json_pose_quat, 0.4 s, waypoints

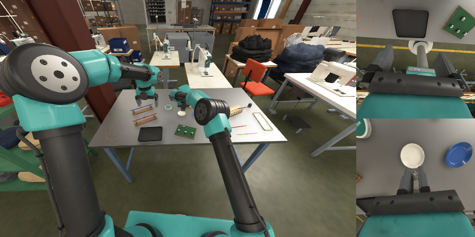R 830 24 86, 25 3 -97, 15 -99 1, 15. L 623 229 270, 0 0 -100, 0 -100 0, 94. Camera 53 6 687, 73 6 -68, 8 -100 0
{"right": {"position": [0.830, 0.024, 0.086], "rotation": [0.006, -0.989, -0.073, -0.128], "gripper": 0.015}, "left": {"position": [0.623, 0.229, 0.270], "rotation": [0.001, 1.000, 0.000, 0.001], "gripper": 0.094}}

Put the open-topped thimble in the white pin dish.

{"right": {"position": [0.862, 0.034, 0.060], "rotation": [0.009, -0.989, -0.071, -0.128], "gripper": 0.010}}
